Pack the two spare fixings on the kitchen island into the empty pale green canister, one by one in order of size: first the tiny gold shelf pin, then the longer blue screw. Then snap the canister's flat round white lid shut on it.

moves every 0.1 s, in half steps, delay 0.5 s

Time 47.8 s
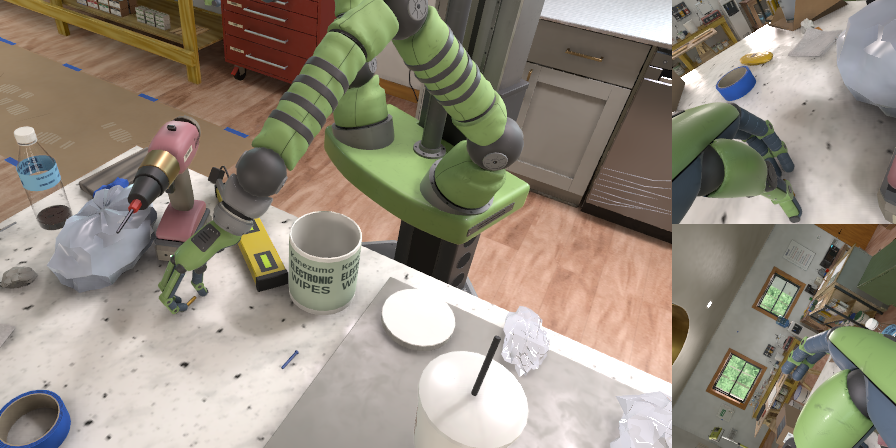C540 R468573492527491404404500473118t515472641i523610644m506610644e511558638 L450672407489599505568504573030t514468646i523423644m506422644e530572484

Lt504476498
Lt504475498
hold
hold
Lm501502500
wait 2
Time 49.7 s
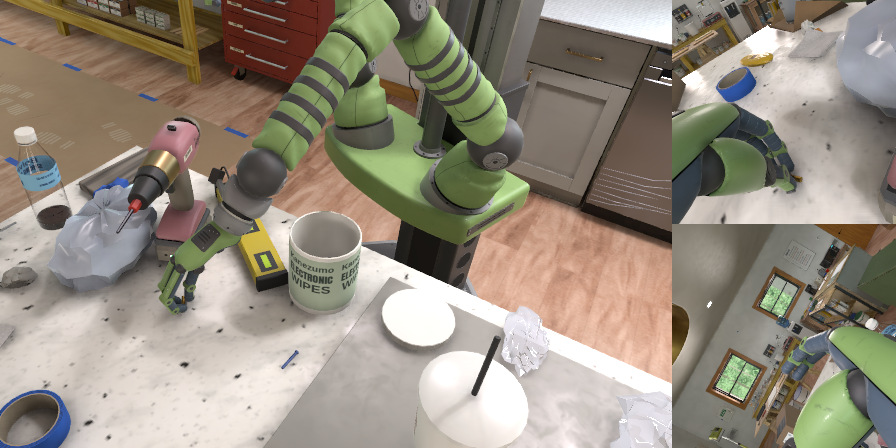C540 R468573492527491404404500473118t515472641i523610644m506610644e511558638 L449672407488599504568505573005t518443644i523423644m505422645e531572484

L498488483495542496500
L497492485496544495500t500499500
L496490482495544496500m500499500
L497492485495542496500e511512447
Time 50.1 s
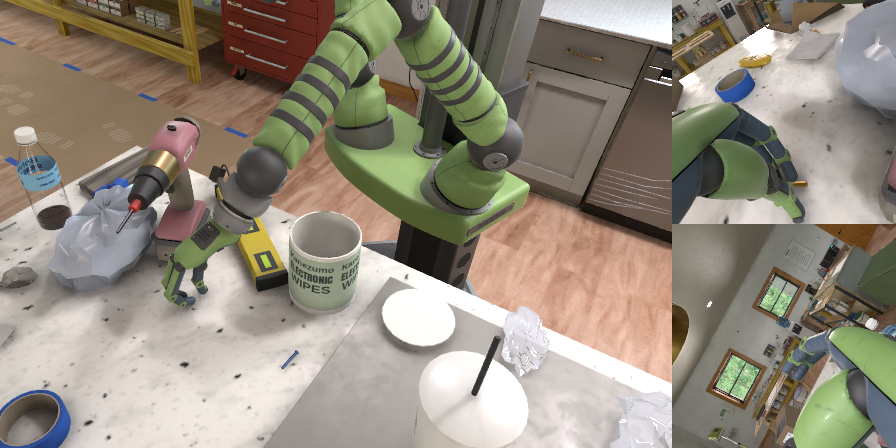C540 R468573492527491404404500473118t515472641i523610644m506610644e511558638 L450669407489599505572504569019t515474647i523437644m506444643e532571482

L498490483495542496500
L497490485495542496500
L497492485495544496500
L497494485495544496500
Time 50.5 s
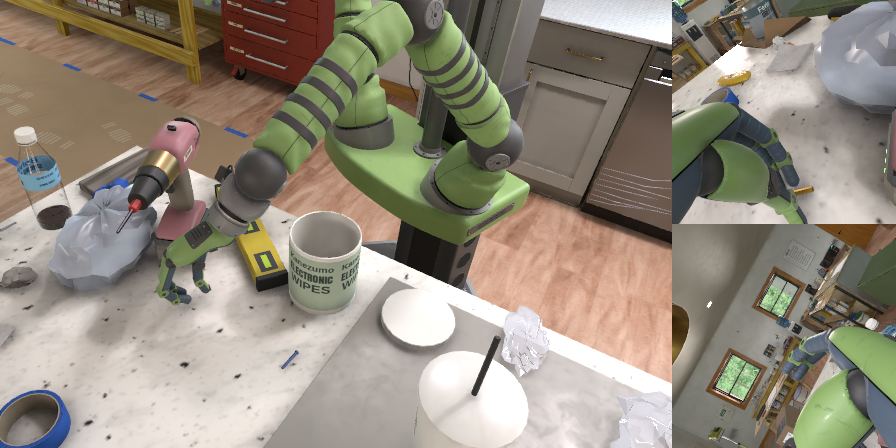C540 R469573492527491404404500473118t515472641i523610644m506610644e511558638 L449668404493600504584504553023t515478647i523440644m506441644e536571474

L497494485495544496500
L497494488495536496500
hold
hold
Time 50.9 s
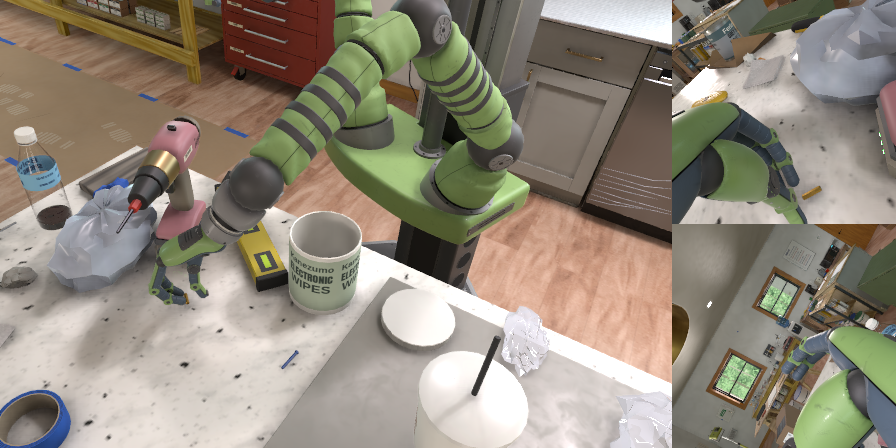C540 R469573492527491404404500473118t515472641i523610644m506610644e511558638 L448667402496600503595503531022t515478647i523440644m506441644e538573465

hold
hold
L496504515500492500500
L491512528500484500500
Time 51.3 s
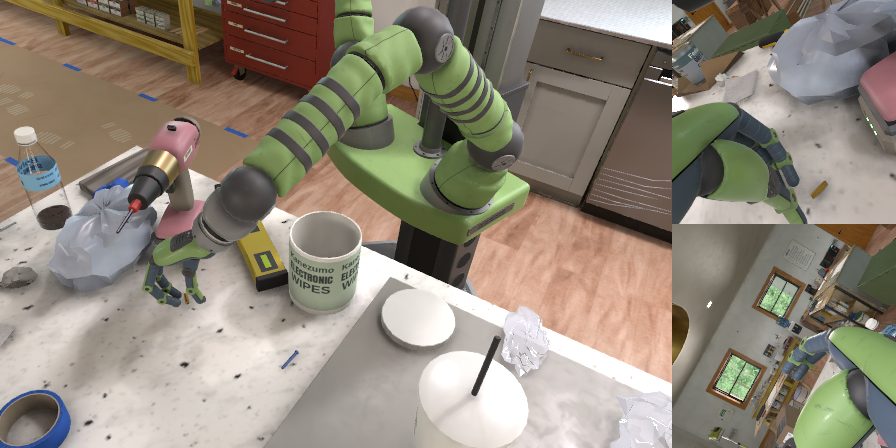C540 R469573492527491404404500473118t515472641i523610644m506610644e511558638 L448666399499600500600501507022t515478647i523440644m506441644e538577458

L489520540501478498500
L491526538500478500500
L494528528500484500500
L496526515
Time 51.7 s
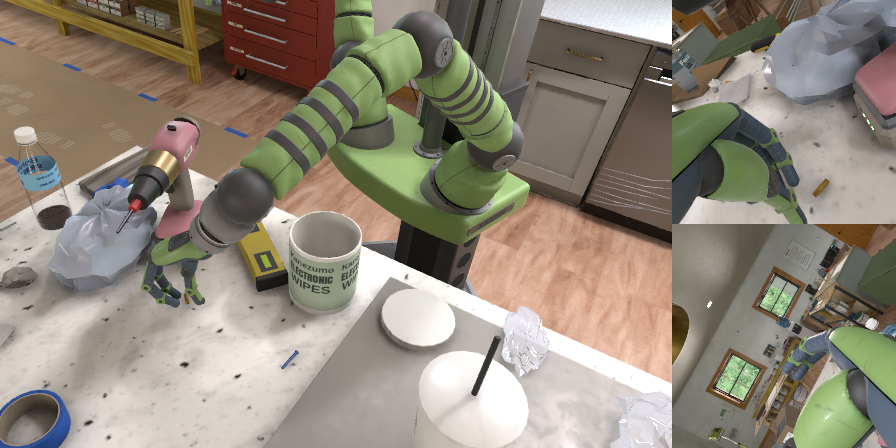C540 R469573492527491404404500473118t515472641i523610644m506610644e511558638 L447666398500600500600500503022t515478647i523440644m506441644e538577457

L501518506
hold
hold
hold
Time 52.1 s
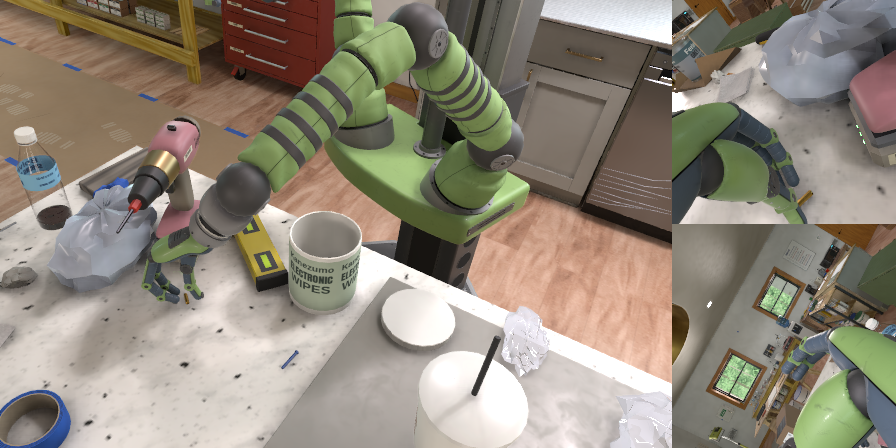C540 R469573492527491404404500473118t515472641i523610644m506610644e511558638 L446669404500600500599500514022t515478647i523440644m506441644e536576462

Lt500497500i500503500m500503500
Lt500495500i500506500m500505500
hold
Lt501495500i500506500m500505500
Lt501495500i500506500m500505500
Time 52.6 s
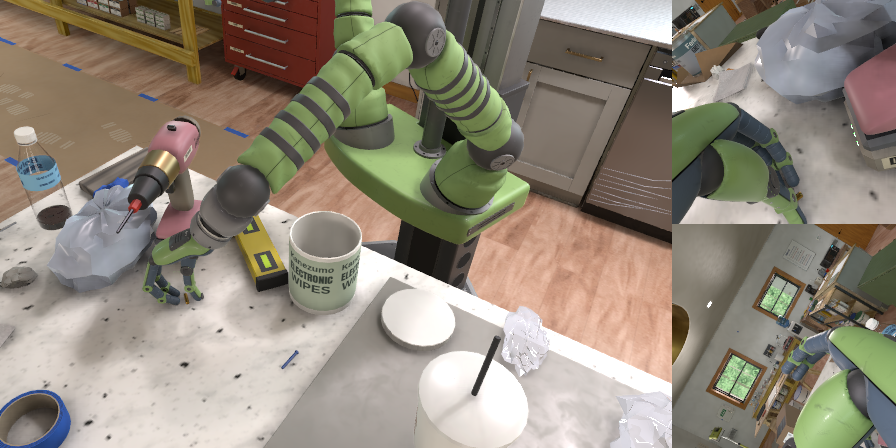C540 R469573492527491404404500473118t515472641i523610644m506610644e511558638 L445672405500600500599500517022t515478647i523440644m506441644e535576463

Lt501495500i500506500m500505500
Lt500495500i500506500m500505500
Lt500495500i499506500m500505500
Lt500495500m500504500
Lt500499500m500503500
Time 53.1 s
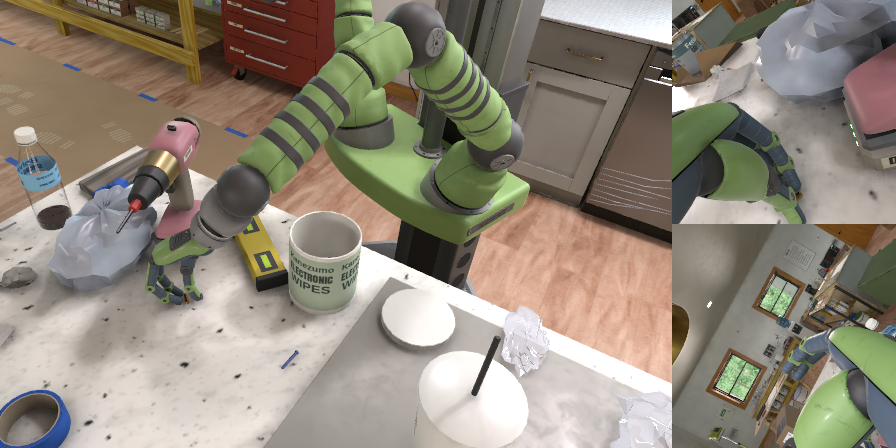C540 R469573492527491404404500473118t515472641i523610644m506610644e511558638 L445672405500600500599500517013t514475646i524447644m506447644e535576463

Lt501496500i499503498m500500499
Lt501493500i499504497m500501498
Li499503498m500501499
L503504500
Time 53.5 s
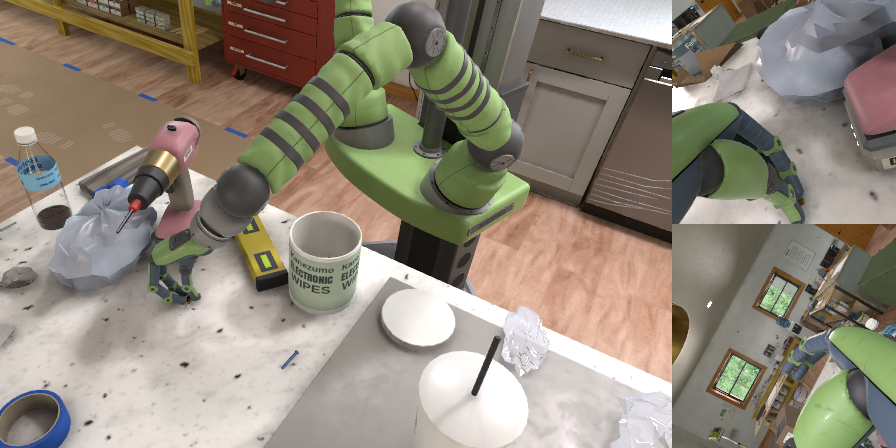C540 R469573492527491404404500473118t515472641i523610644m506610644e511558638 L445672405500600500599500517005t514472646i524453644m506453644e535576463

hold
hold
hold
L503502500e495502504
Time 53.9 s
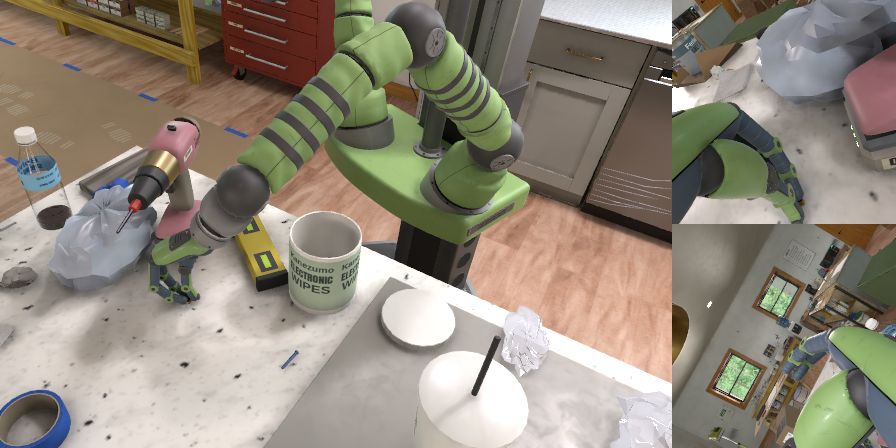C540 R469573492527491404404500473118t515472641i523610644m506610644e511558638 L445672405500600500599500517002t514471646i523455643m506454643e535576463

hold
L503500500
hold
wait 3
L503500500
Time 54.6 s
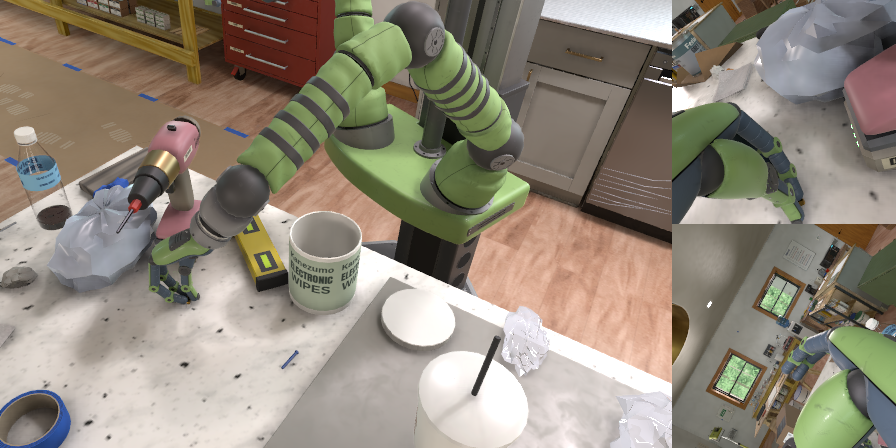C540 R469573492527491404404500473118t515472641i523610644m506610644e511558638 L445672405500600500599500517002t515471646i523455643m506454643e535576464

L503498500
hold
L503496500
L503494500
L503492500t500494500i500502500m500503499
L502488501
L502486501t500495500i500504499
L502486501t500494500i499505498m499504498
Lt500492500i499505498
Lt500491500i498505498m499505498
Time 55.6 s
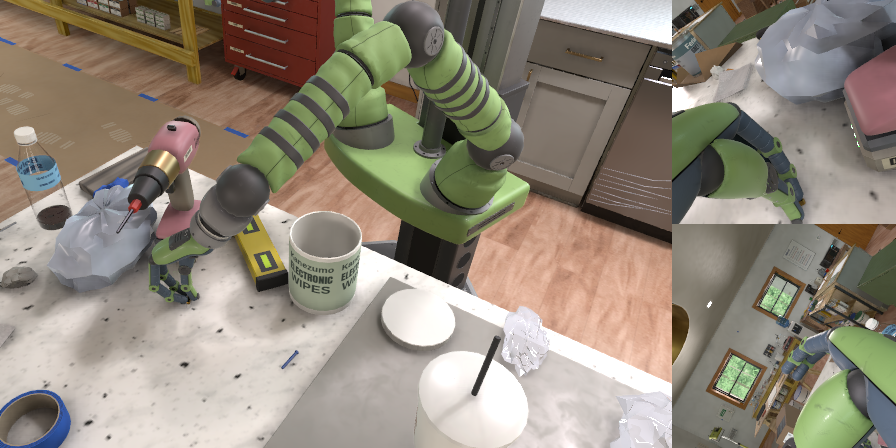C540 R469573492527491404404500473118t515472641i523610644m506610644e511558638 L445671405500600500599500517000t515470646i522456643m506454644e535576464

hold
Lt501491499
hold
L510494500
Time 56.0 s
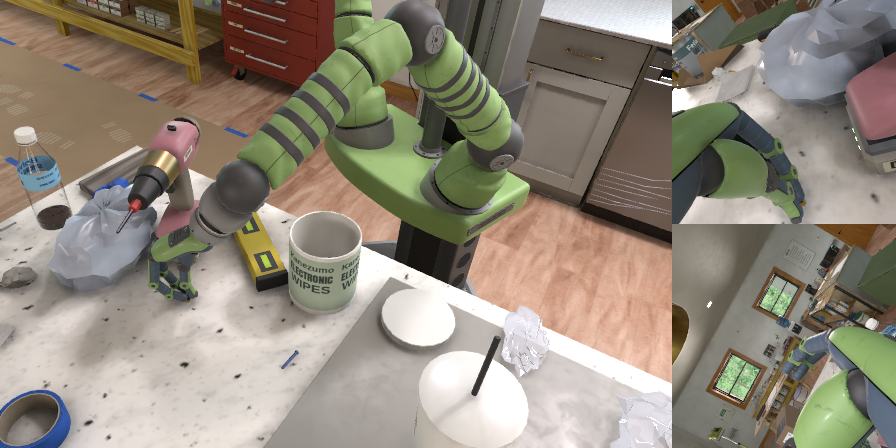C540 R469573492527491404404500473118t515472641i523610644m506610644e511558638 L445670405500600500599500517000t514469646i523457643m506454644e535575464

L521488499i499506497m500505497
L538478497501500498500
L554468496
L563460493501500496500
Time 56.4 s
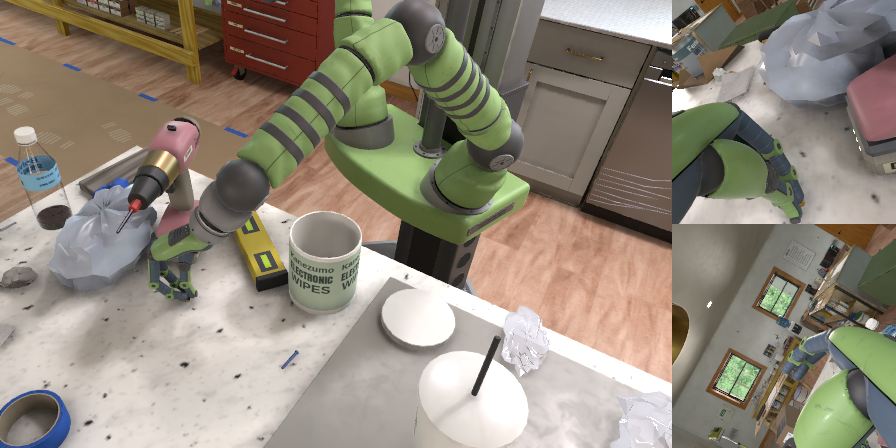C540 R469573492527491404404500473118t515472641i523610644m506610644e511558638 L445669405500600500599500517000t513469646i522457644m505455644e535575464

L571458494501500496500
L566462493501500496500
L556466496t502490500i498506497m500506497
L542476498
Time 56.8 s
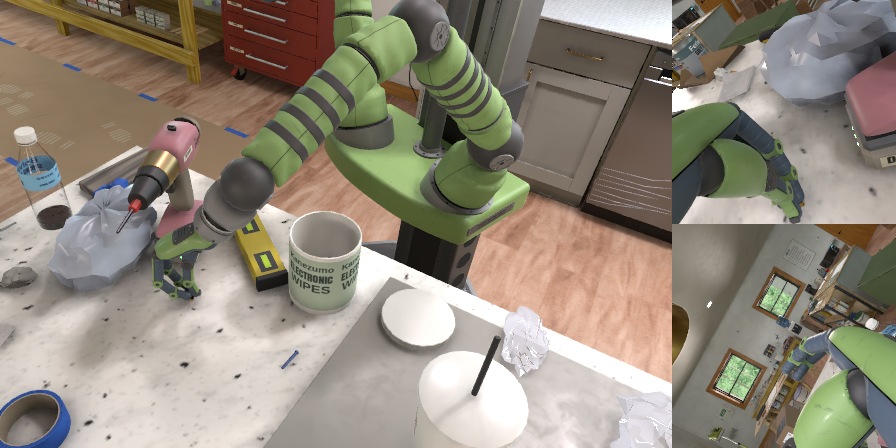C540 R469573492527491404404500473118t515472641i523610644m506610644e511558638 L449667405500600500599500517000t513468646i523458644m506455644e539572464

hold
L511494499501500498500
hold
L502498501
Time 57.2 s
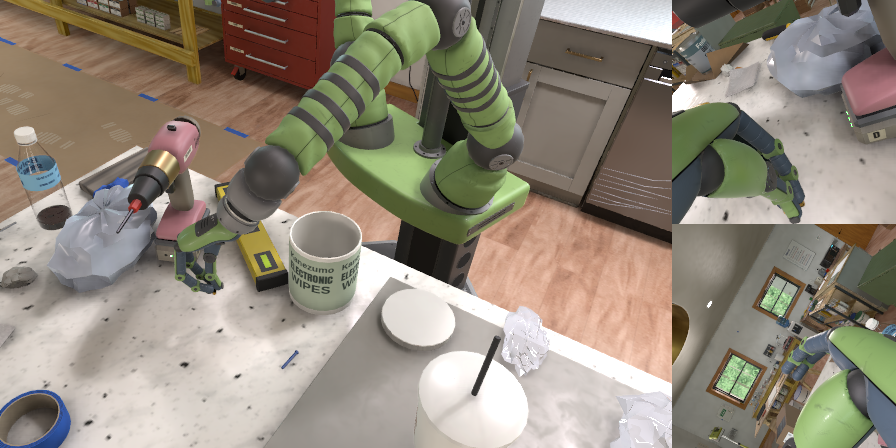C540 R469573492527491404404500473118t515472641i523610644m506610644e511558638 L458662404502600500599498517000t513468646i523458644m506455644e545567465

hold
L503494502
L512480504498500499500
L521460506e515484519
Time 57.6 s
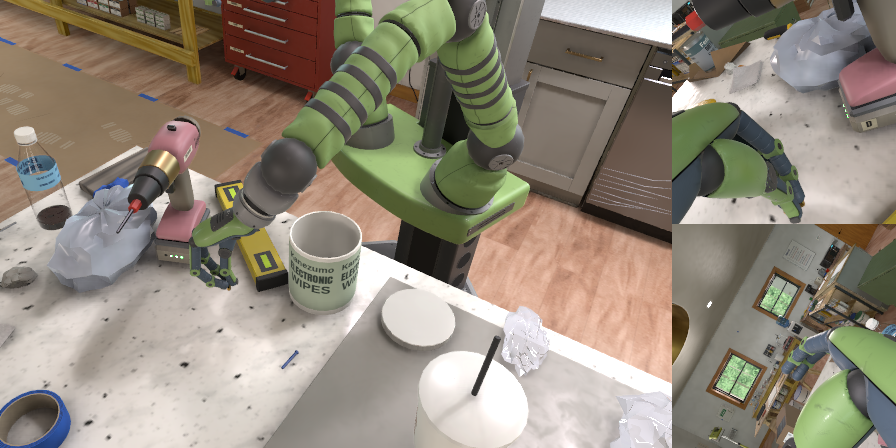C540 R469573492527491404404500473118t515472641i523610644m506610644e511558638 L463659404503600501599497517000t514468646i523458644m506455644e549565466

L535434510500502497500e530474526
L549416512501504496500e542468528
L559404515501504496500t503490499e556462529
L569402518501504496500
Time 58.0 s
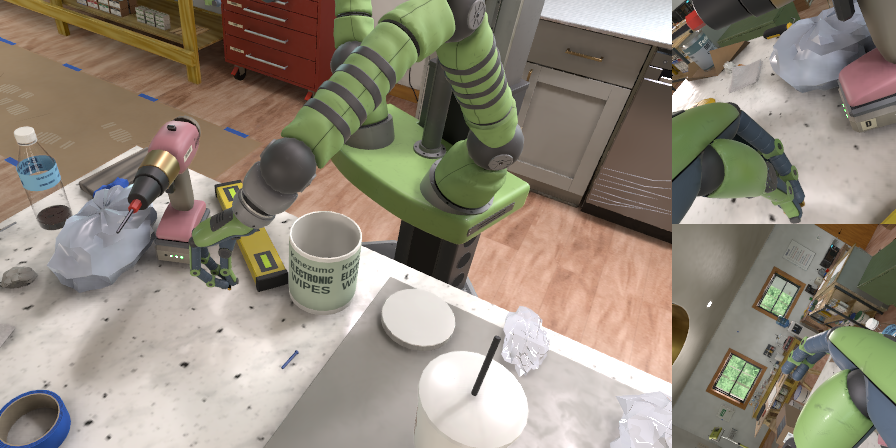C540 R469573492527491404404500473118t515472641i523610644m506610644e511558638 L464659404503600501599496517000t514468646i523458644m506455644e549565466

L580404521501504496500
L588410523502504494500
L599424526501504493500
L605440528501504493500
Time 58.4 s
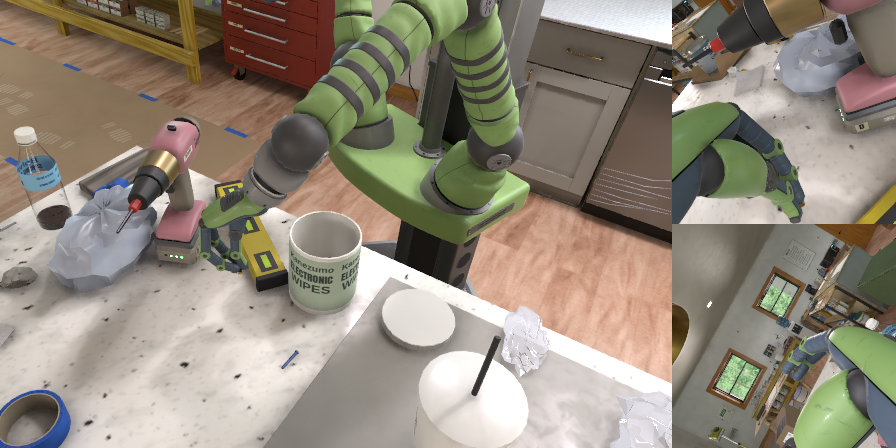C540 R469573492527491404404500473118t515472641i523610644m506610644e511558638 L469648405505600501599495515000t514468646i523458644m506455644e553561469

L605468528501504493500e604476513
L600490527502504494500e600484505
L581510523
L564518519501504496500t503491500i498507497m500507496
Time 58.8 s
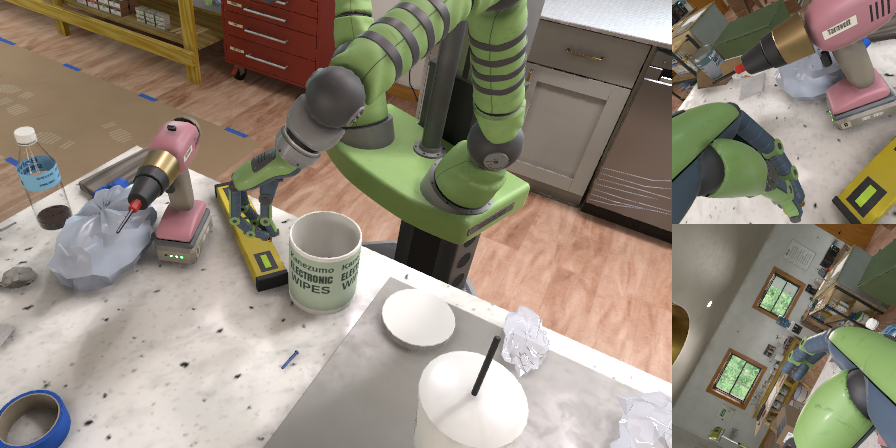C540 R469573492527491404404500473118t515472641i523610644m506610644e510558638 L482633409507600501599493513000t514468646i523457644m506455645e566554473

L539516512
hold
hold
L502500501
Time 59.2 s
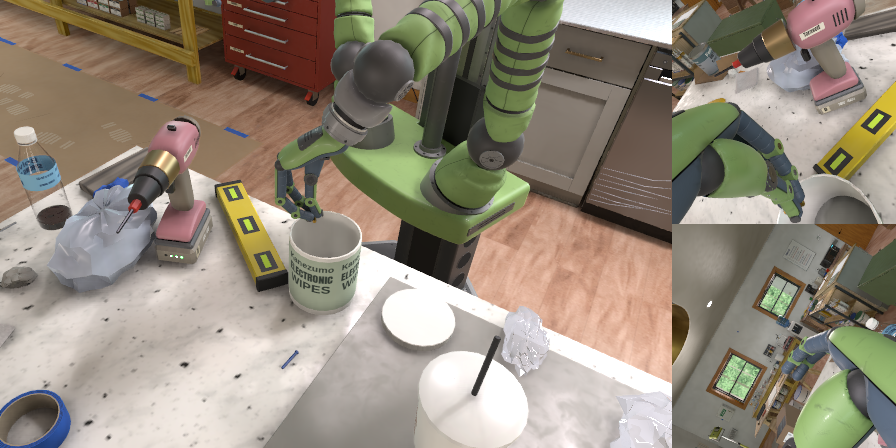C540 R469573492527491404404500473118t515472641i523610644m506610644e510558638 L499628413511599501599489511000t514468646i523457644m506455645e584550476

hold
hold
L509520502
L515546504
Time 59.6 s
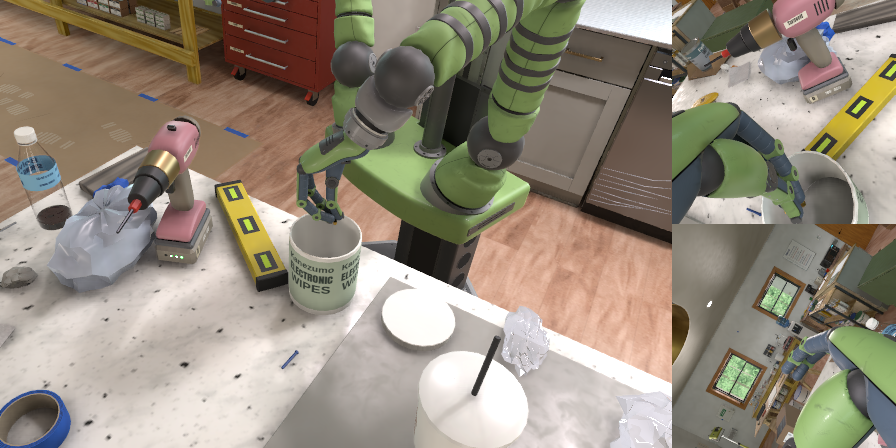C540 R469573492527491404404500473118t515472641i523610644m506610644e510558638 L505630415512599501599488509000t515469646i523458644m507455644e593550475

L519576505
L518598504502498501500
L513612503
L509620502
L503616502e445510483
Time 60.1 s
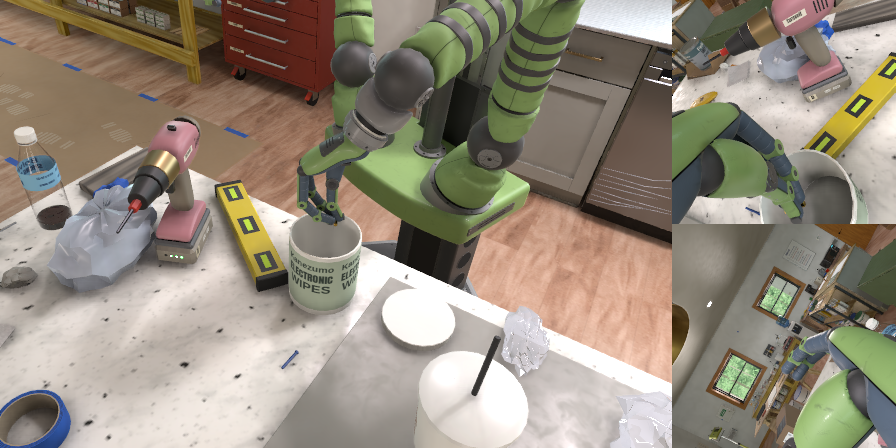C540 R469573492527491404404500473118t515472641i523610644m506610644e510558638 L506633415512599501599488509000t515469646i523458644m507455644e593550474

L502608501e445512480
L502588501
L502566501
L502538501
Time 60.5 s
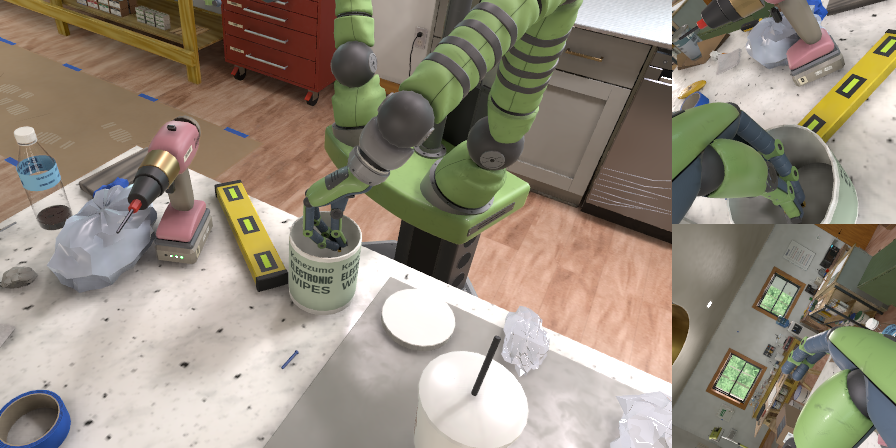C540 R469573492527491404404500473118t515472641i523610644m506610644e511558638 L508651415512599502599488510000t515469646i523458644m507455644e589550472

L503518502i498505497m499507495
hold
hold
hold
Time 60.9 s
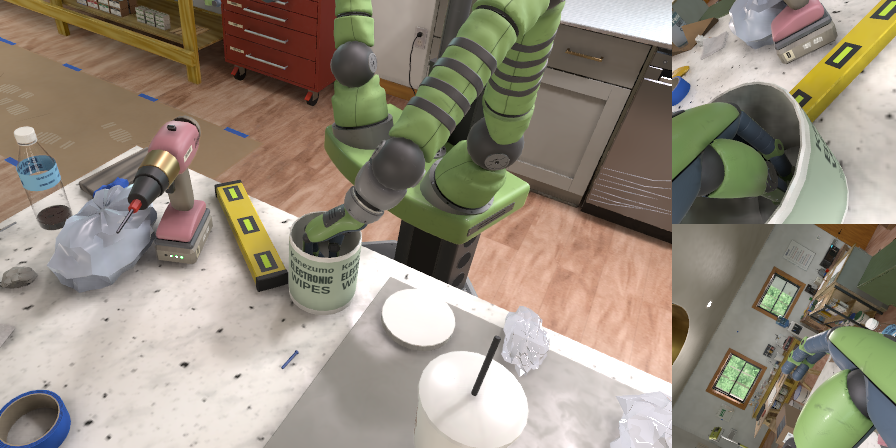C540 R469573492527491404404500473118t515472641i523610644m506610644e511558638 L508665415512599502599488510000t515469646i523458644m507455644e582552469

Lt502492500i499504498m499505497
Lt501497500i500501499m500502499
Lt500501500i500499500m500499500
Lt500502500i500499500m500498500
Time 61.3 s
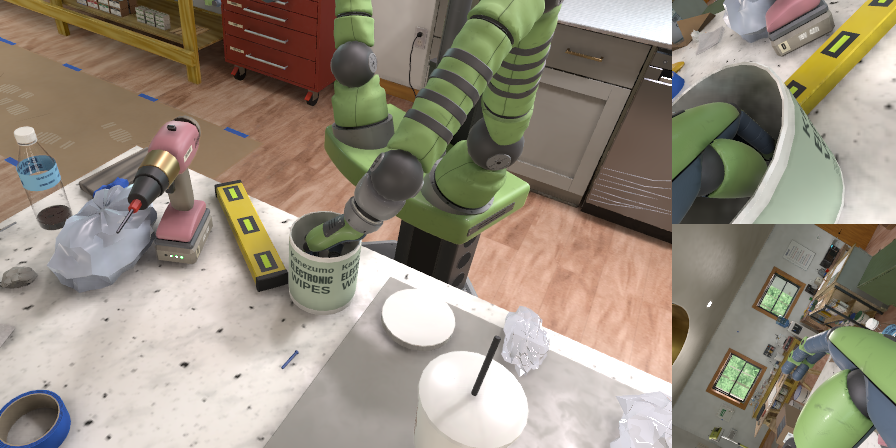C540 R469573492527491404404500473118t515472641i523610644m506610644e510558638 L509669415512599502599488510000t515469646i523458643m507455644e580553468

Lt500503500i500498500m500498500
Lt500503500i500498500m500497500
Lt500506500i500491500m500492500
Lt500511500i500485500m500487499
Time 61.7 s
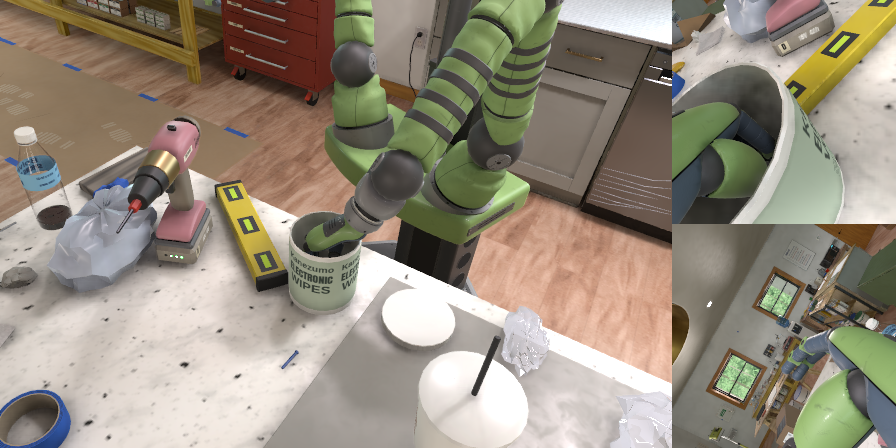C540 R469573492527491404404500473118t515472641i523610644m506610644e510558638 L509669415512599502599488510000t515469646i523457644m507455644e580553468

Lt500515500i500482500m500485500
Lt500510500
Lt500504500
Lt500499500
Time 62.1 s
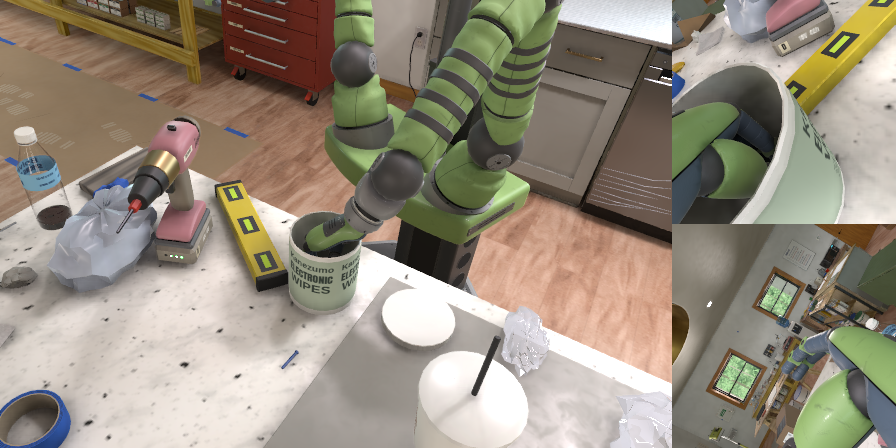C540 R469573492527491404404500473118t515472641i523610644m506610644e510558638 L509669415512599502599488510006t514472646i523453644m507450644e580553468

L502494501
L502472501
L500446500
L502412501
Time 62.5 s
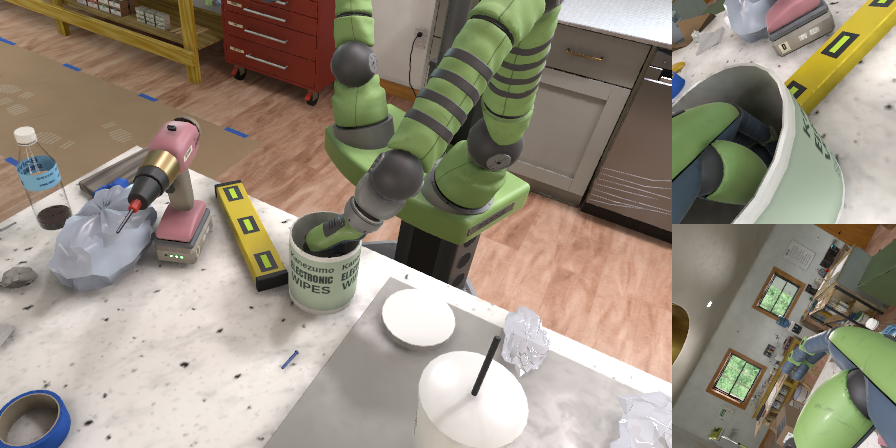C540 R469573492527491404404500473118t515472641i523610644m506610644e510558638 L508669415512599502599488510034t514484647i523436644m507435644e580553468

L502388501
L502370501e559486528
L502364497e553490523
L495374481500506500500
L486394459500512500500
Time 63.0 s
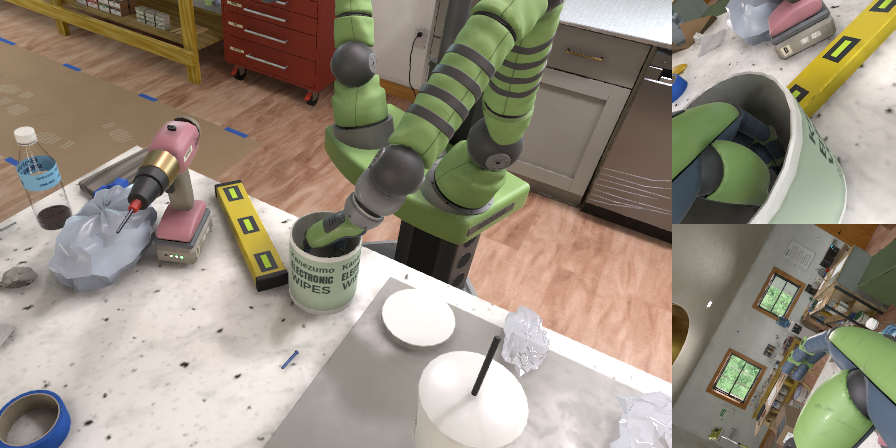C540 R469573492527491404404500473118t515472641i523610644m506610644e510558638 L508666415512599502599488510033t515483647i523435644m507435644e581552469

L474442432499520502500e422508493
L465488412500524503500e378522478
L457526398500530503500e362540453
L453546390501532506500e370558427
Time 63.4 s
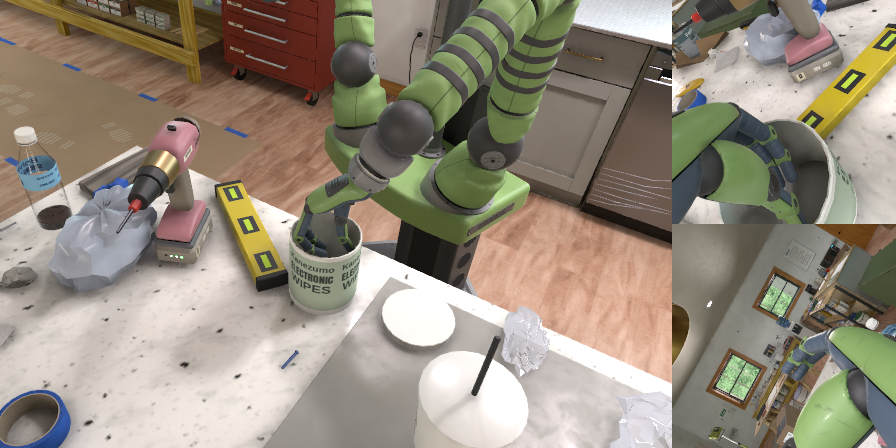C540 R469573492527491404404500473118t515472641i523610644m506610644e510558638 L508643415511599502599488510033t515483647i523435644m507435644e592550473

L456560387501534506500
L459572390499534507500
L462582399501534506500
L468588411501532506500
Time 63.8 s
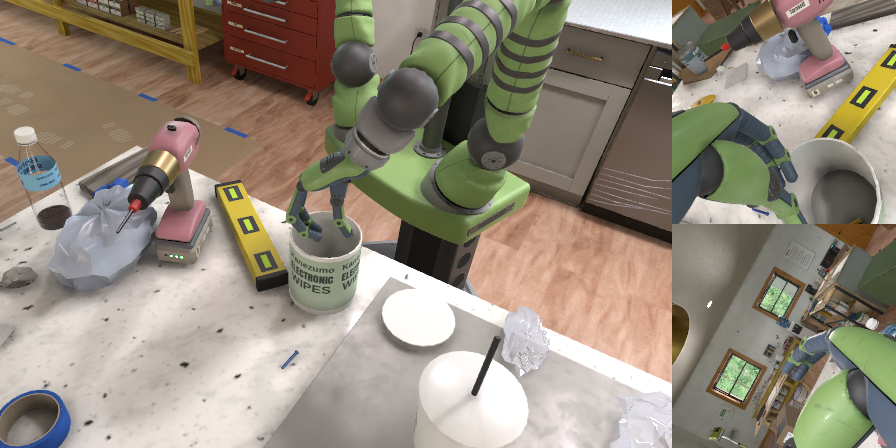C540 R469573492527491404404500473118t515472641i523610644m506610644e511558638 L504634404511599500599489499033t515483647i523435644m507435644e576553471

L474584429501528506500
L481572447501524506500
L489550466499516504500
hold
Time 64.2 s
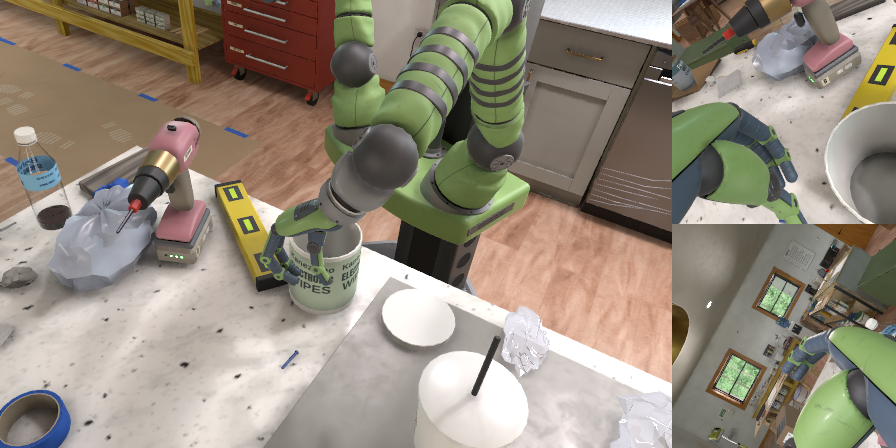C540 R469573492527491404404500473118t515472641i523610644m506610644e511558638 L496644385508600499598492480033t515483647i523435644m507435644e559566455

hold
hold
hold
L500502503m500501500
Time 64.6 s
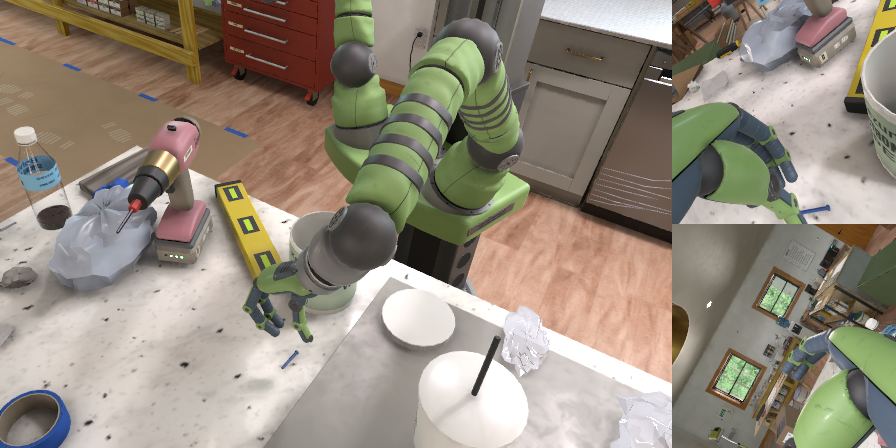C540 R469573492527491404404500473118t515472641i523610644m506610644e511558638 L492656374506600499594494466033t515483647i523435644m507435644e552576444

L503514510i500501500
L506532518502500501500t500496500i500502499m499502499e495496506
L509546525500500503500t500498500i500502500m500503500e497494508
L509556525500500503500i500501500m500501499
L506552518t500495501i500503500m500502500
